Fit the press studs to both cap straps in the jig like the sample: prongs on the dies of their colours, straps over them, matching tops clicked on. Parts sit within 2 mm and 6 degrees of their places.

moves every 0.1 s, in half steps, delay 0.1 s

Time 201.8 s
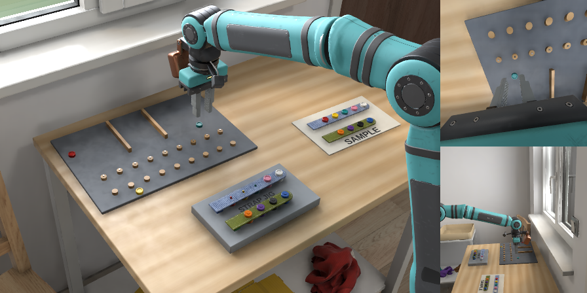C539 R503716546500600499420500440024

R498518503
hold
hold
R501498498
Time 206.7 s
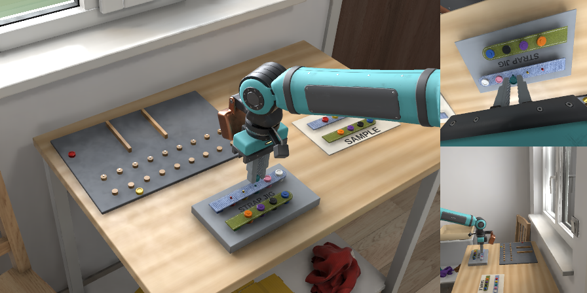C539 R535713486500600500420500440015

R501520498
R503518500
R503514500
R503516500
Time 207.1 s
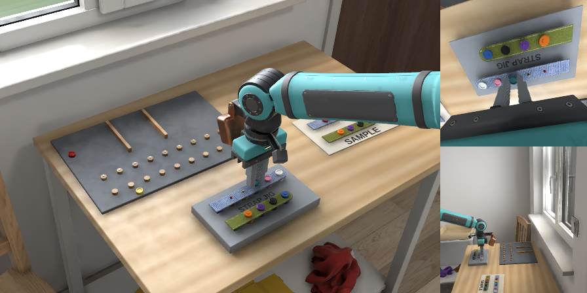C539 R535717486500600500420500440015

R501518498
R501520498
hold
R501520498
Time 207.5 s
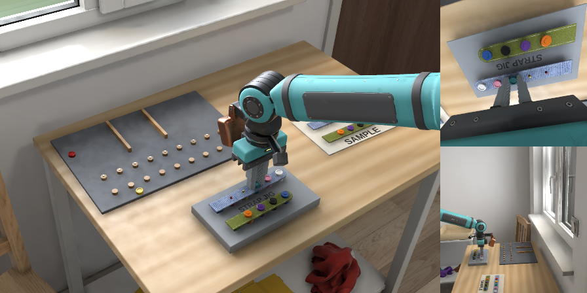C539 R535718486500600500420500440015

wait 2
R501510498
R501502498
R501494498500500500500
R501490498
R501488498
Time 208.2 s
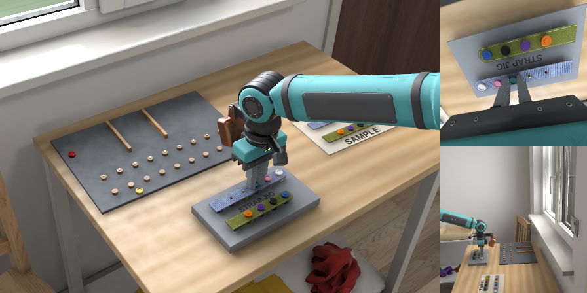C539 R535718486500600500420500440015

hold
hold
hold
hold
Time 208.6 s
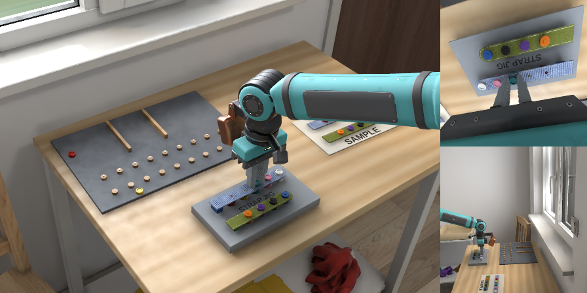C539 R535716486500600500420500440015

R501502498
R501504498
hold
R503502500500500500510
R503500500500500500506
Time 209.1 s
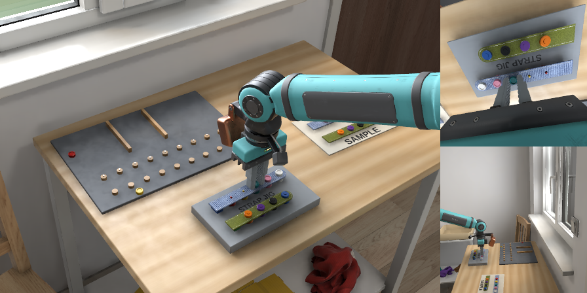C539 R535717486500600500420500440025

R500496500
R500486500
R498474499
R488460499
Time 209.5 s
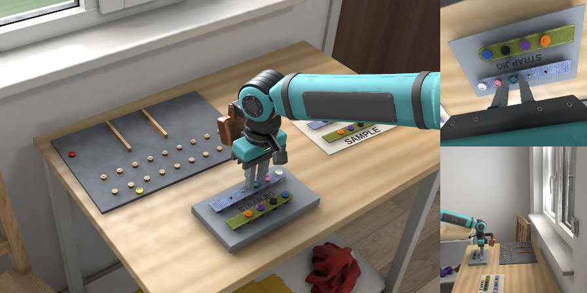C539 R535716486500600500420500440021

R468450499
R434452498
R402460497
R378476496
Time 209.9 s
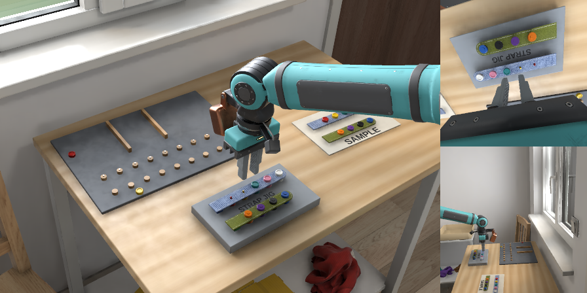C539 R526708486500600500420500440021

R367486498500500500503
R362492497
R360496498
R361502496
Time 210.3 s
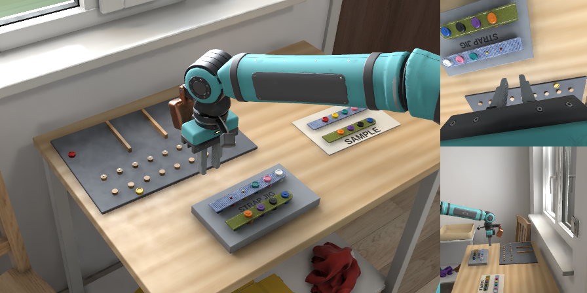C539 R503707485501600500420501440024

R362510497
R370522498
R381532499
R406544499
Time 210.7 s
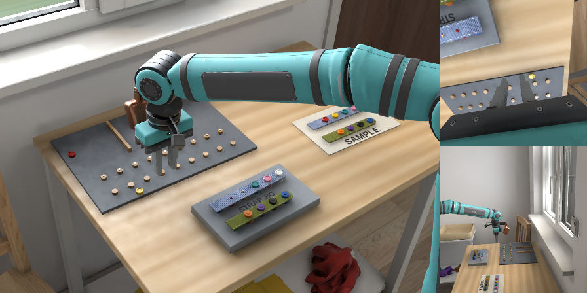C539 R481710485501600500420501440024

R431548499
R461544499
R481534498
R496520499
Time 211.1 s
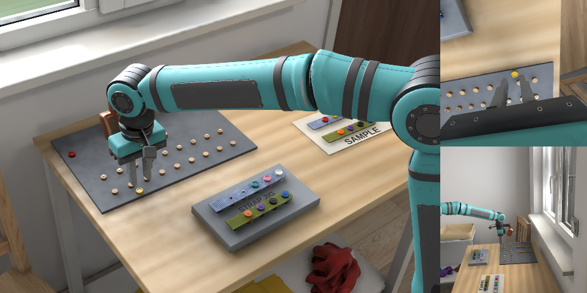C539 R471718485500600500420500440024

hold
hold
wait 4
R504496501
hold
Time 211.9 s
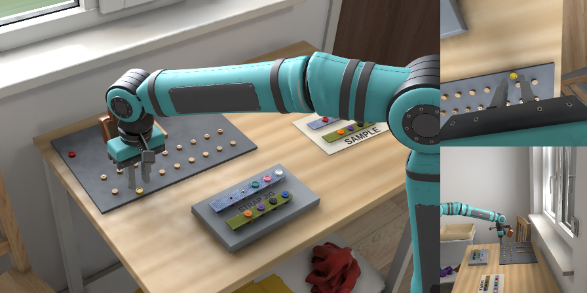C539 R471719485500600500420500440024

hold
R502498501
hold
hold
R503506500
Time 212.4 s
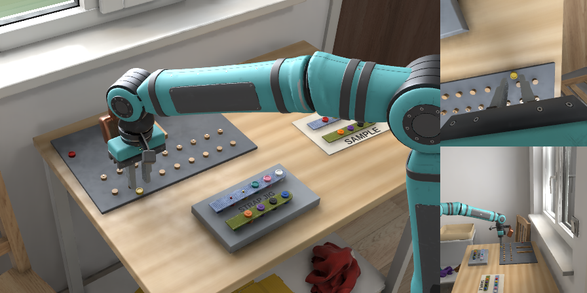C539 R471719485500600500420500440024

R501514498
R501524498
R500526500
R502522501
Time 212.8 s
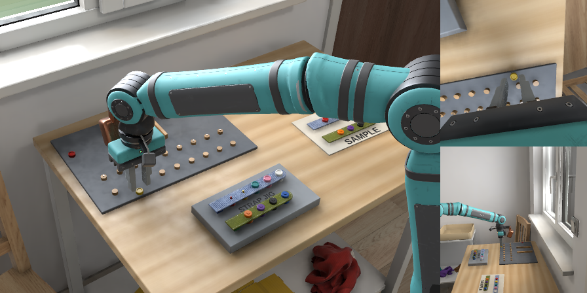C539 R471722485500600500420500440024

R502516501
hold
hold
hold
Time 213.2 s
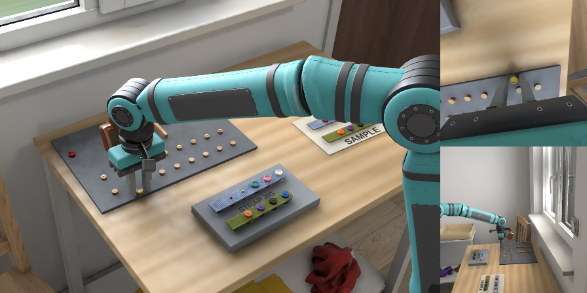C539 R471725485500600500420500440024

hold
R503498500500500500475
hold
hold
hold
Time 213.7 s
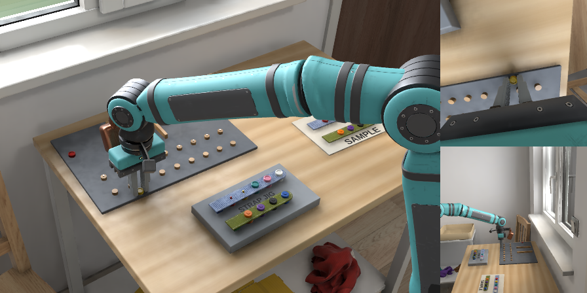C539 R471725485500600500420500440015

R501492498
R501482498
R503466500
R507446500
R526432499
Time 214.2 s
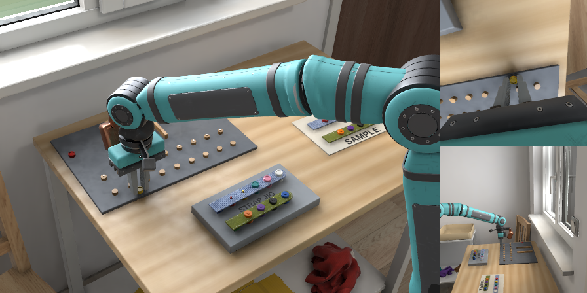C539 R471722485500600500420500440015

R551422495
R582428494
R606442492
R622462491
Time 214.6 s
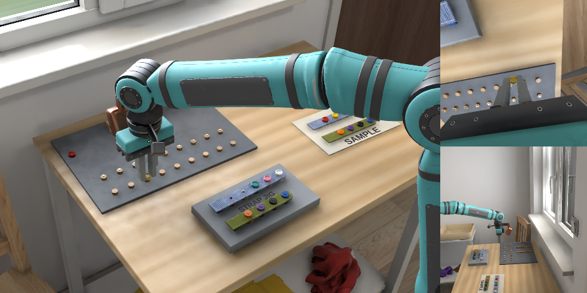C539 R480710484500600500420500440015

R628478488
R630490490
R631496488
R630502489
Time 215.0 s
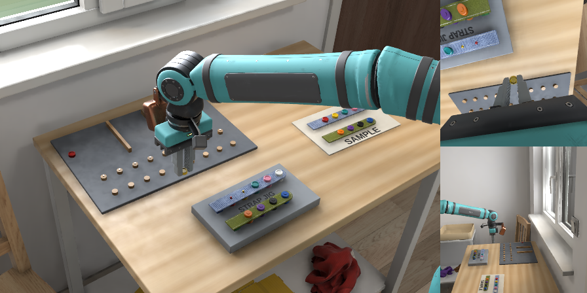C539 R501707483500600500420500440015

R626506489
R612512491
R593516492
R569520494
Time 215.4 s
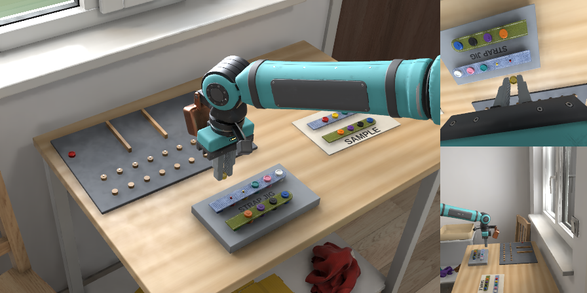C539 R519708481500600500420500440015

R544522495
R524518498
hold
hold
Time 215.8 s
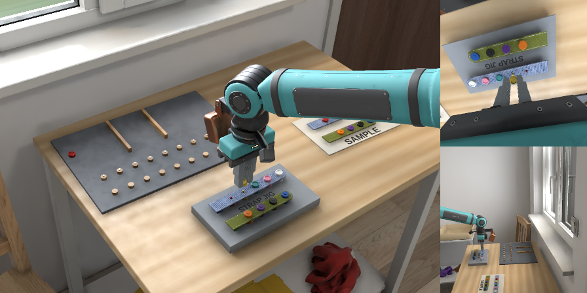C539 R528712481500600500420500440015

hold
R501498498
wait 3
R501498498
hold
hold
R501504498
R501508498
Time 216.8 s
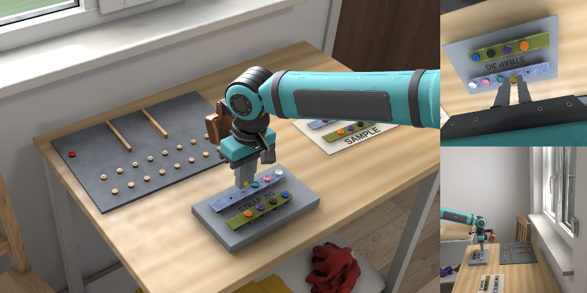C539 R528712480500600500420500440015

R501516498
R501520498
R501520498
R500516500
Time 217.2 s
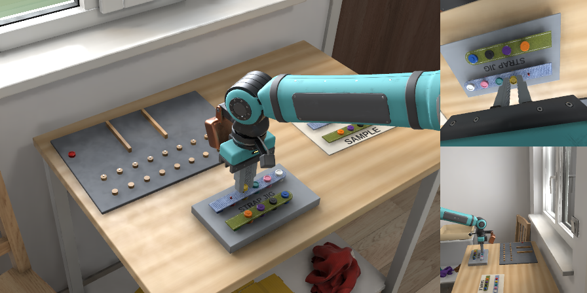C539 R528716480500600500420500440015

R500514500
R501516498
R501518498
R501522498
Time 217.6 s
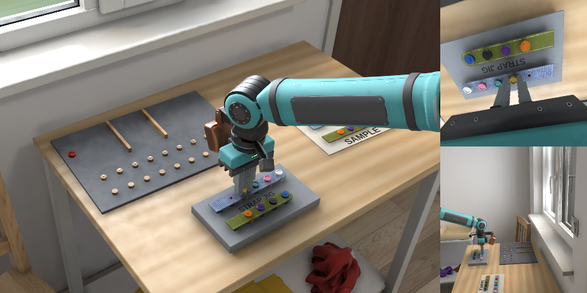C539 R528717480500600500420500440015

hold
R501522498
hold
hold
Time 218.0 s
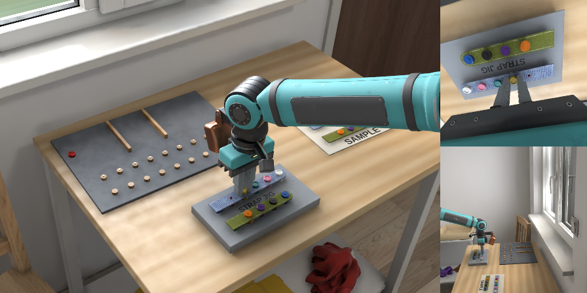C539 R528718480500600500420500440015

R503510500
R504502498
R504494498
R504490498
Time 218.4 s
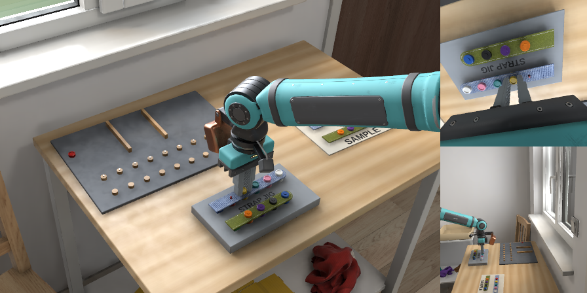C539 R528718481500600500420500440015

hold
R503492500
hold
hold
